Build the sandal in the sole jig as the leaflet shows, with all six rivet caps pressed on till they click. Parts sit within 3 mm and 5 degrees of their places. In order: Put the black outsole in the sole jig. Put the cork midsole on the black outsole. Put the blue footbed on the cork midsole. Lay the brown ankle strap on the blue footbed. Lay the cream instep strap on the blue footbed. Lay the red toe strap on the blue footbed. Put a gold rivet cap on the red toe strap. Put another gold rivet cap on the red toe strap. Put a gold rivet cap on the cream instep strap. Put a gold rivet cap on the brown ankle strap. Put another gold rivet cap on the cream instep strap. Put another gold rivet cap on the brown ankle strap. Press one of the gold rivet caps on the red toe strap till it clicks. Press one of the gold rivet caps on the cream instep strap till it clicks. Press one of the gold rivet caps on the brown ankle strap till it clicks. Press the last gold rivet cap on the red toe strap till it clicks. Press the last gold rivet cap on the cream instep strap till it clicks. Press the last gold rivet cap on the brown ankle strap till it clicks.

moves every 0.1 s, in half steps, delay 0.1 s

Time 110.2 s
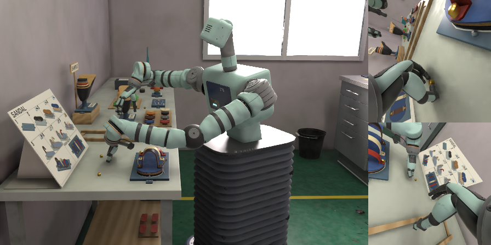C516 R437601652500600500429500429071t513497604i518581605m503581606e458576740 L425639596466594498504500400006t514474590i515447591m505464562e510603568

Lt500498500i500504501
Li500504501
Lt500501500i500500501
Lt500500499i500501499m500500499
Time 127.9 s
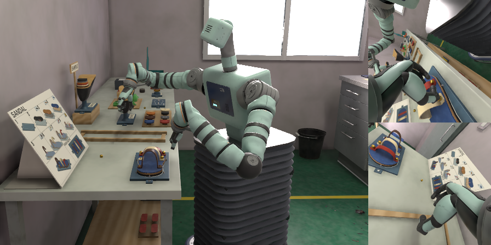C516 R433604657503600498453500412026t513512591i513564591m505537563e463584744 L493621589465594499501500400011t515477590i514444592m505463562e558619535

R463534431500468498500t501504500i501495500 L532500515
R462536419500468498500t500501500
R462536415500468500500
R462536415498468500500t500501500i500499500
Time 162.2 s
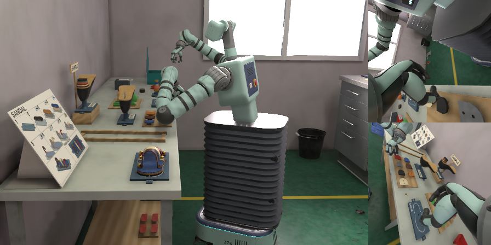C516 R490569857507600493423500436011t515522590i515557592m505537562e565564880 L491612759475594522434500425013t514479590i514442592m505463562e480611674

L498500510500464500500
L498500512502464500500e500508514
L498500516502464500500e498508520
L496500518500464502500e493500524
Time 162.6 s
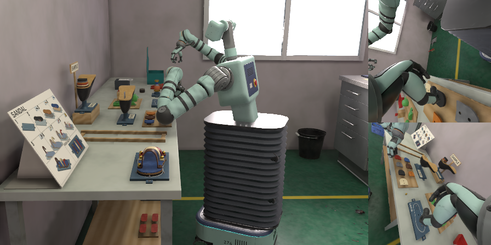C516 R490569857507600493423500436011t515522590i515557592m505537562e565564880 L490613762470594514457500410014t514479590i514442592m505463562e479611677

L495500524500464502500
L495502530500462500500
L491506540500462500500
L485508552502464500500e491504562
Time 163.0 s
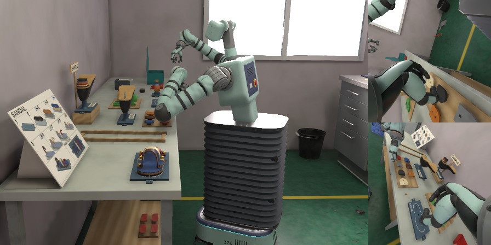C516 R490569857507600493423500436011t515522590i515557592m505537562e565564880 L488614768467594506481499402014t514479590i514442592m505463562e476609685

L483508560502464500500e496508572
L483508562500464500500e498504576
L481508562500464502500
L481510564502464502500
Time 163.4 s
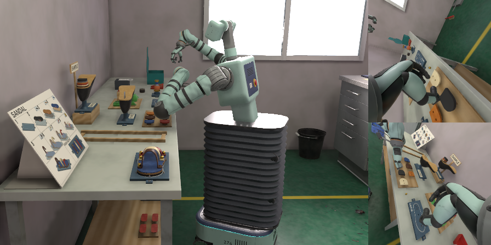C516 R490569858507600493423501436011t515522590i515557592m505537562e565564880 L484616782466594496509499400014t514479590i514442592m505463562e475610702

L481510564502464500500
L481510562500464500500
L481510562500464500500
L481508562502464500500
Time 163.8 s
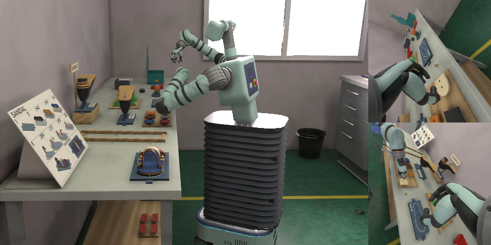C516 R490569858507600493423500436011t515522590i515557592m505537562e565564880 L479619796469594487536499407014t514479590i514442592m505463562e477608718

L481508562502462502500
L481510562502462502500e517476570
L481510560500464500500e511462566
L483508556502464500500e519466566
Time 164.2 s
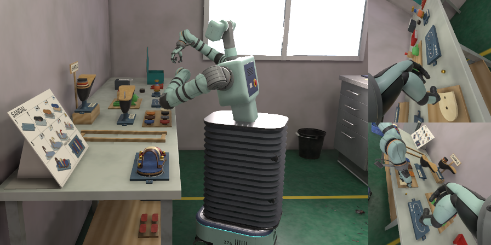C516 R490569858507600493423500436011t515522590i515557592m505537562e565564880 L475622811473594478561499421014t514479590i514442592m505463562e481603733

L487506544502464500500
L491502528502464500500
L494500518502464500500
L496500512500464500500e523478540
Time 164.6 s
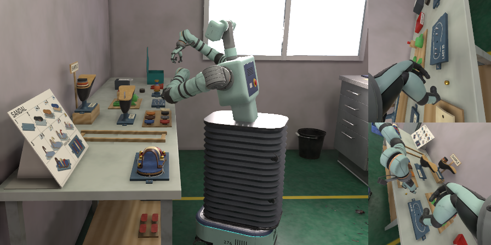C516 R490569858507600493423500436011t515522590i515557592m505537562e565564880 L473623818480594472581500442014t514479590i514442592m505463562e488600745

L498502508500464500500e511464534
L498502506500464500500e509458532
L496504504500466500500e513462530
L496506500502468500500e513468526
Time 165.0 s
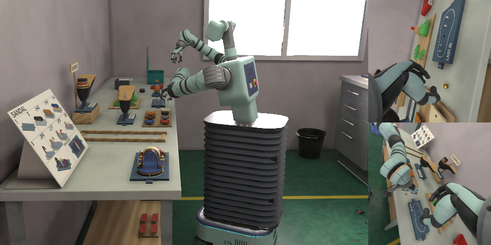C516 R490569858507600493423500436011t515522590i515557592m505537562e565564880 L472625820489594467594500466014t514479590i514442592m505463562e491592752

L498514496502476500500e506478516
L500520492500486500500e500486506
L500512492e500492502
hold
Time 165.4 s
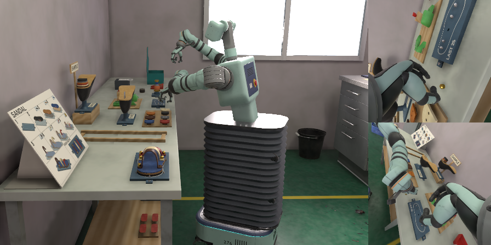C516 R490569858507600493423500436011t515522590i515557592m505537562e565564880 L471629820493594466598500478014t514479590i514442592m505463562e491588754

hold
L504498496
hold
hold
hold
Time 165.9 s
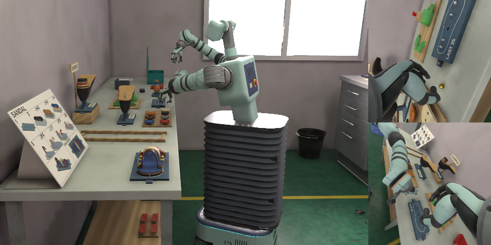C516 R490569858507599493423500436011t515522590i515557592m505537562e565564880 L471629820493594466597500478014t514479590i514442592m505463562e491588754

hold
hold
L502494492
hold
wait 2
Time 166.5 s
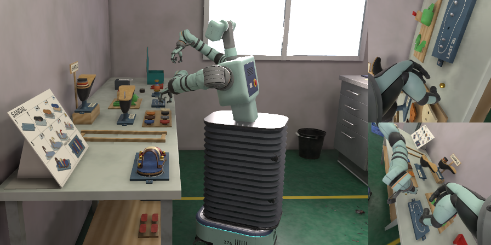C516 R490569857507599493423500436011t515522590i515557592m505537562e565564880 L471629819493594466597500478014t514479590i514442592m505463562e491589754

L502514492e498498498
L502530488e492498494
L500532486e490496494
L498530486502498500500e492496494
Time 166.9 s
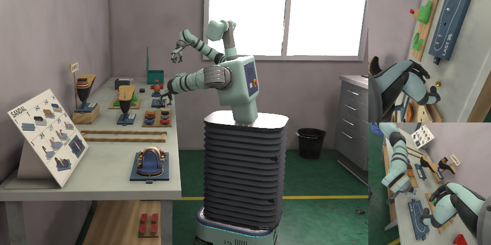C516 R490569857507599493423500436011t515522590i515557592m505537562e565564880 L471634818492594466597500478014t514479590i514442592m505463562e489588752

L498524488e496502496
L500520488
L502512492
hold
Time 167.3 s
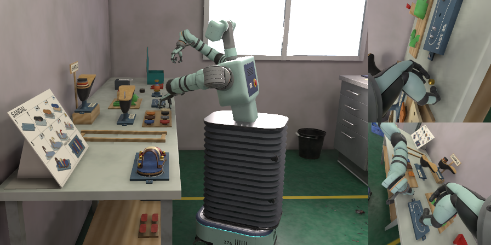C516 R490569857507600493423500436011t515522590i515557592m505537562e565564880 L471639816492594467598500478014t514479590i514442591m505463562e488589751

hold
Lt500497500i500502500
Lt500495500i500504500
hold
Li500504501
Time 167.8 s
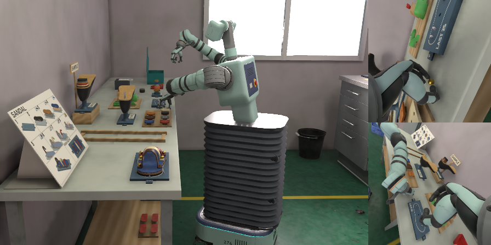C516 R490569857507599493423500436011t515522590i515557592m505537562e565564880 L471639816492594467598500478009t514475590i515445591m505463562e488589751

Li500504501
L502500496i500504501
Lt500498500i500504501
Li500504501
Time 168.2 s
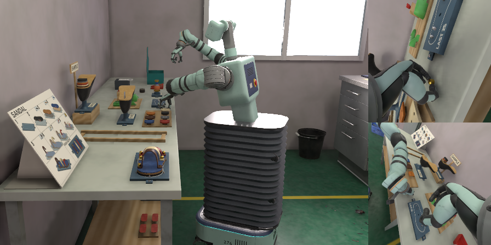C516 R490569857507600493423500436011t515522590i515557592m505537562e565564880 L470639816492594467598500478004t514473590i515449591m505463562e488589751

Lt500497501i500504501
Lt500501500i500500501
Lt500500499i500501499m500500499
Lt501500499i500501499m500500497
Lt501498500i500502500
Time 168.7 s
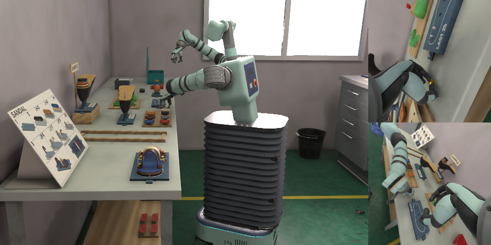C516 R490569857507600493423500436011t515522590i515557592m505537562e565564880 L470639816493594467598500478004t514473590i515451590m505463561e488589751

Lt501498500m500500497
L504498496
L504490496
L502480496
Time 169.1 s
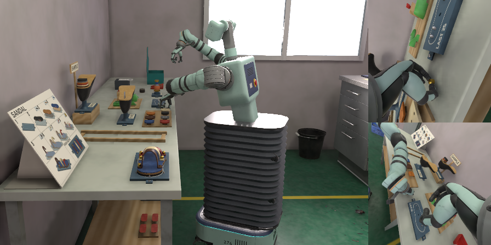C516 R490569858507599493423500436011t515522590i515557592m505537562e565564880 L471639816493594467598500478003t515473590i515451591m505463558e488589751

L502462496i500502499m500500499
L502450496
L502450498
L502458498t500498499
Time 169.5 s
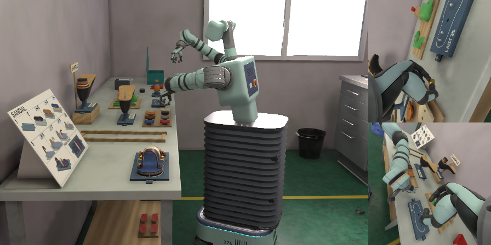C516 R490569857507600493423500436011t515522590i515557592m505537562e565564880 L471629816493594467598500478003t515473590i515451591m506463557e486585751

L502472496
hold
hold
hold
hold
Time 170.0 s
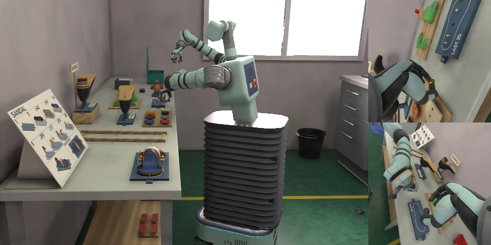C516 R490569857507599493423500436011t515522590i515557592m505537562e565564880 L471627816493594467598500478002t515472590i515451591m506463557e486584751

L502476498e498476504
L502456498e492454504
L502450496e494456502
L500456496e496464502
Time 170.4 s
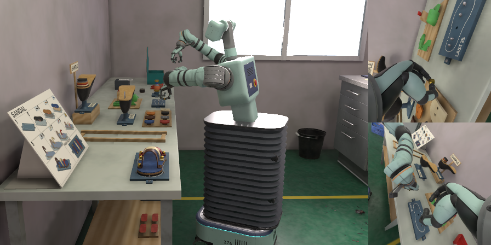C516 R490569858507599493423500436011t515522590i515557592m505537562e565564880 L471620816493594467598500478002t515472590i515451591m506463557e484576751

L500472496
L502490496
hold
hold
L502496496
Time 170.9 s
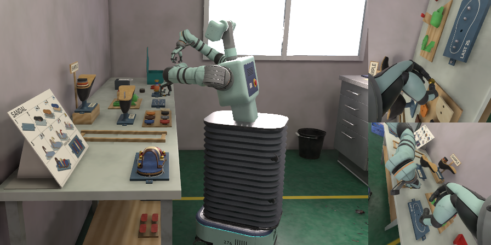C516 R490569858507599493423500436011t515522590i515557592m505537562e565564880 L471617816493594467598500478002t515472590i515451591m506463557e484573751

B500505504
B500513512
B500523520
B499532527
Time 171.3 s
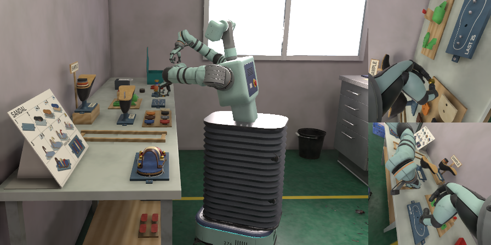C516 R485570850507599492425500433011t515522590i515557592m505537562e558564874 L467617808494594466598500482002t515472590i515451591m506463557e481573742

B499540534
B499547541
B498554547
B497559552
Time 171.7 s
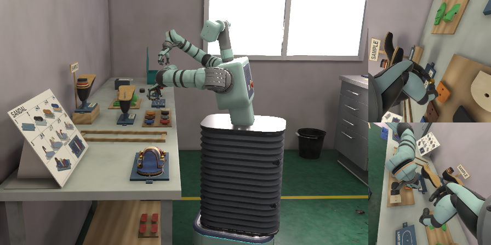C516 R465569817508599494434500425011t515522590i515557592m505537562e535564851 L452617773498594466600500494002t515472590i515451591m506463557e475573710

B497563555
B497566558
B497568559
B497568559
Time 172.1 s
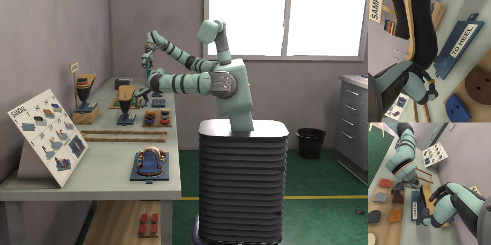C516 R445569767509599495448501414011t515522590i515557592m505537562e508564813 L440617722504594467599500512002t515472590i515451591m506463557e474573664

B497566558
B497564556
B497560553
B497555548
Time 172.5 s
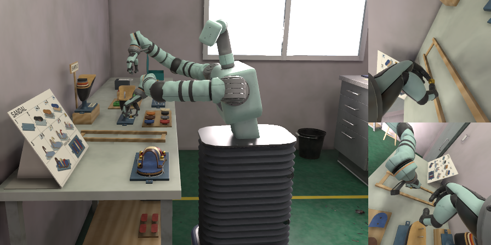C516 R434569716510599497464501407011t515522590i515557592m505537562e489564772 L437617670510594468596500528002t515472590i515451591m506463557e480573620

B498549543
B499542537
B499534530
L502498504498500500500 B499525522
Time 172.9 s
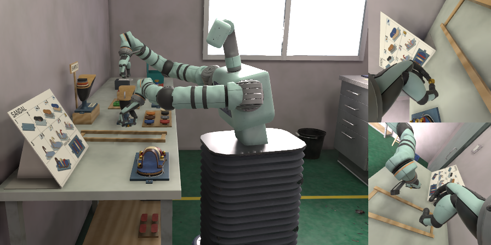C516 R432569680510600498475501403011t515522590i515557592m505537562e479564743 L440617635513594469592500539002t515472590i515451591m506463557e489573591

B500516514
hold
hold
hold
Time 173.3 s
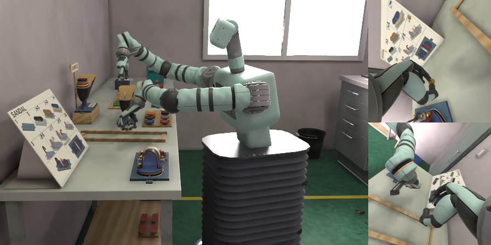C516 R432569672510600498478501403011t515522590i515557592m505537562e478564736 L441617628514594469591500542002t515472590i515451591m506463557e491573585

hold
hold
hold
hold
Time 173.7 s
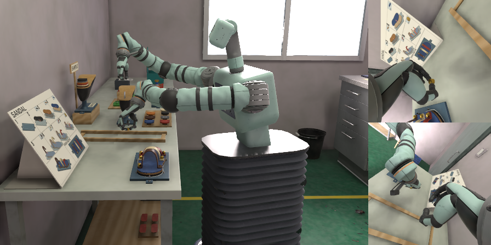C516 R432569673510600498477501403011t515522590i515557592m505537562e478564736 L441617628514594469591500542002t515472590i515451591m506463557e491573585

hold
hold
hold
L508496498500508500500
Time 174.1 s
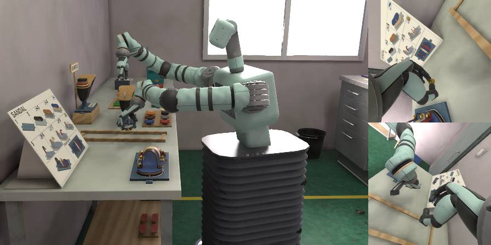C516 R432569673510599498477500403011t515522590i515557592m505537562e478564736 L441617629514594469591500542002t515472590i515451591m506463557e491573585

L512496498500516500500
L514496498500524500500
L518494496500530500500
L520494496500534500500
